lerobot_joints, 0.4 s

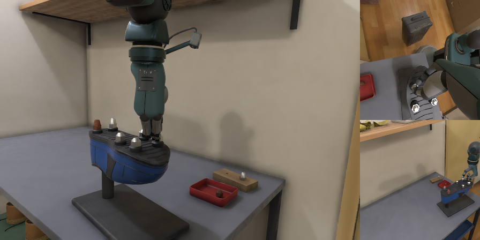R joints -36 3 99 78 161, 426 260 215, 35 49 -80, -46 -65 -60, 0, tips 15 36 124, 16 58 125, 7 43 70. Torso joints 468. Base. Camera 209 -186 328, 51 84 -17, 86 -51 4
{"j1.pos": -35.8, "j2.pos": 3.5, "j3.pos": 98.7, "j4.pos": 78.0, "j5.pos": 161.0, "grip.pos": 0, "thumb_x.pos": 15.4, "thumb_y.pos": 35.6, "thumb_z.pos": 123.7, "index_x.pos": 16.2, "index_y.pos": 58.2, "index_z.pos": 125.1, "middle_x.pos": 6.7, "middle_y.pos": 43.4, "middle_z.pos": 69.5, "t1.pos": 467.6, "forward.pos": 0.0, "left.pos": 0.0, "turn_left.pos": 0.0}

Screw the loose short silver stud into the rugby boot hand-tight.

{"j1.pos": -31.5, "j2.pos": 5.7, "j3.pos": 96.1, "j4.pos": 78.4, "j5.pos": 112.4, "grip.pos": 12, "thumb_x.pos": 15.3, "thumb_y.pos": 28.5, "thumb_z.pos": 123.7, "index_x.pos": 15.3, "index_y.pos": 65.7, "index_z.pos": 124.9, "middle_x.pos": 6.7, "middle_y.pos": 43.4, "middle_z.pos": 71.5, "t1.pos": 467.7, "forward.pos": 0.0, "left.pos": 0.0, "turn_left.pos": 0.0}
